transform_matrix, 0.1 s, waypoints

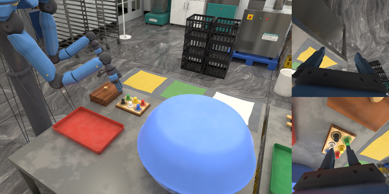R 570 -107 138, 32 4 -95, -12 99 0, 38. L 387 331 129, 37 7 -93, -17 98 0, 94. Base. Camera 749 -1204 846, -1 82 -58, 100 1 1
right matrix: -0.940 -0.119 0.321 0.570 -0.112 0.993 0.040 -0.107 -0.324 0.002 -0.946 0.138; gripper: 0.038
left matrix: -0.913 -0.174 0.370 0.387 -0.161 0.985 0.065 0.331 -0.375 0.000 -0.927 0.129; gripper: 0.094
base: 0.000 0.000 0.000

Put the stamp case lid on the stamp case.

right matrix: -0.959 0.054 0.277 0.529 0.055 0.998 -0.004 -0.068 -0.277 0.011 -0.961 0.128; gripper: 0.046
left matrix: -0.913 -0.174 0.370 0.387 -0.161 0.985 0.065 0.331 -0.375 -0.001 -0.927 0.129
base: 0.000 0.000 0.001
